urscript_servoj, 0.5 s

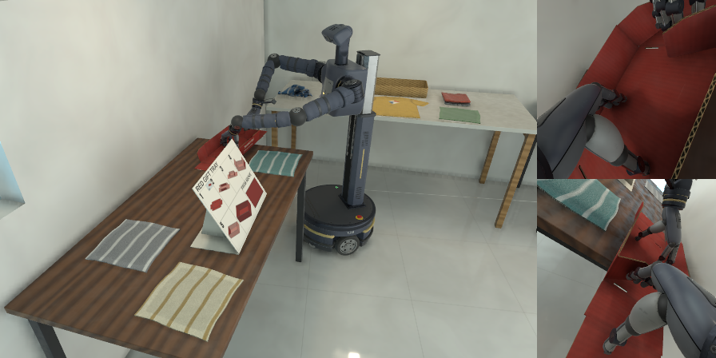R joints 100 40 -123 104 78 -21 17, 535 -88 819, 5 7 -100, 58 81 9, 96, tips 15 -12 123, 21 104 125, 4 107 125, -13 107 122, -28 104 102. L joints 73 13 -76 38 104 -59 -57, 695 64 795, 1 -3 -100, -34 94 -3, 96, tips 15 13 122, 20 -102 125, 4 -106 125, -13 -107 121, -28 -104 102. Torso joints 615. Base. Camera 919 1998 1703, -19 -85 -50, -97 22 -1
servoj([1.7381, 0.7067, -2.1484, 1.8196, 1.3646, -0.3664, 0.2951]) # right
rq_move(0) # right
set_thumb([0.015, -0.012, 0.123]) # right
set_index([0.021, 0.104, 0.125]) # right
set_middle([0.004, 0.107, 0.125]) # right
set_ring([-0.013, 0.107, 0.122]) # right
set_little([-0.028, 0.104, 0.102]) # right
servoj([1.2817, 0.2256, -1.3224, 0.6586, 1.8150, -1.0265, -1.0018]) # left
rq_move(0) # left
set_thumb([0.015, 0.013, 0.122]) # left
set_index([0.020, -0.102, 0.125]) # left
set_middle([0.004, -0.106, 0.125]) # left
set_ring([-0.013, -0.107, 0.121]) # left
set_little([-0.028, -0.104, 0.102]) # left
set_torso([0.615])
set_base([0.000, 0.000, 0.0000])

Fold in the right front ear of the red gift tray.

servoj([1.7313, 0.6890, -2.1442, 1.7961, 1.3832, -0.3642, 0.2812]) # right
set_index([0.021, 0.108, 0.124]) # right
set_middle([0.004, 0.106, 0.125]) # right
set_little([-0.028, 0.105, 0.102]) # right
servoj([1.2745, 0.2158, -1.3196, 0.6351, 1.8191, -1.0273, -1.0188]) # left
rq_move(26) # left
set_thumb([0.015, 0.008, 0.124]) # left
set_index([0.021, -0.106, 0.123]) # left
set_middle([0.004, -0.104, 0.126]) # left
set_base([0.000, 0.000, 0.0003])
